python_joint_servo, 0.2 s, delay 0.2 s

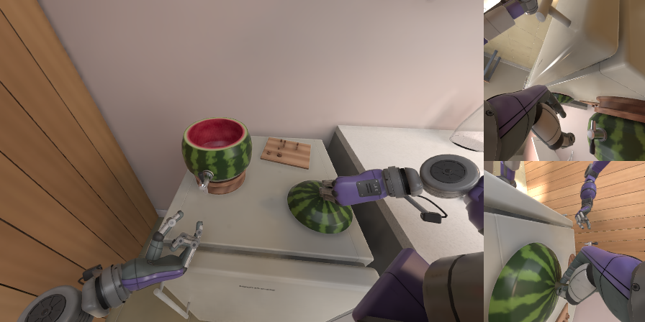R joints 132 138 -116 129 116 -45 -117, 296 -408 72, 68 -19 -71, 26 97 0, 0, tips 16 36 123, 16 55 125, 7 44 68, -10 41 59. L joints 64 48 -71 118 134 -20 137, 399 -58 94, 48 -81 34, 52 58 63, 20, tips 15 -23 124, 15 -72 125, 6 -44 74, -10 -41 66. Torso joints 412. Base. Head -33 41. Camera 164 -46 450, 63 -41 -66, -55 -84 0
right.servo_j([2.311, 2.411, -2.028, 2.256, 2.022, -0.787, -2.043])
right.gripper.move(0.000)
right.move_thumb(0.016, 0.036, 0.123)
right.move_index(0.016, 0.055, 0.125)
right.move_middle(0.007, 0.044, 0.068)
right.move_ring(-0.010, 0.041, 0.059)
left.servo_j([1.114, 0.846, -1.242, 2.066, 2.346, -0.349, 2.394])
left.gripper.move(0.020)
left.move_thumb(0.015, -0.023, 0.124)
left.move_index(0.015, -0.072, 0.125)
left.move_middle(0.006, -0.044, 0.074)
left.move_ring(-0.010, -0.041, 0.066)
torso.move(0.412)
base.move(0.000, 0.000, 0.000)
head.move(-0.578, 0.715)

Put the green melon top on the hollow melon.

right.servo_j([2.281, 2.376, -1.943, 2.302, 2.016, -0.776, -1.944])
right.move_thumb(0.021, 0.073, 0.104)
right.move_index(0.025, 0.018, 0.101)
right.move_middle(0.007, 0.044, 0.064)
right.move_ring(-0.010, 0.041, 0.057)
left.servo_j([1.113, 0.847, -1.241, 2.066, 2.346, -0.350, 2.393])
left.move_middle(0.006, -0.044, 0.075)
